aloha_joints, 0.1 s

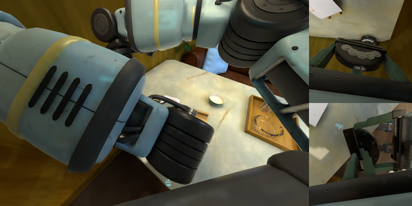R joints 146 1 -108 68 141 -107 -41, 454 -5 205, -53 -17 -83, -81 -21 55, 14. L joints 151 -2 -101 122 73 -103 -42, 425 -15 183, 74 20 -64, -27 96 -2, 107. Torso joints 295. Base. Head -12 49. Camera 225 -15 452, 65 -13 -75, -20 -98 0
[2.630, -0.044, -1.766, 2.133, 1.266, -1.797, -0.731, 0.97, 2.547, 0.014, -1.889, 1.186, 2.456, -1.864, -0.724, 0.12, 0.295, 0.000, 0.000, 0.000, -0.201, 0.849]

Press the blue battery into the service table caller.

[2.632, -0.043, -1.764, 2.133, 1.267, -1.799, -0.732, 0.88, 2.595, 0.044, -1.904, 1.270, 2.409, -1.756, -0.716, 0.12, 0.294, 0.000, 0.000, 0.000, -0.201, 0.849]
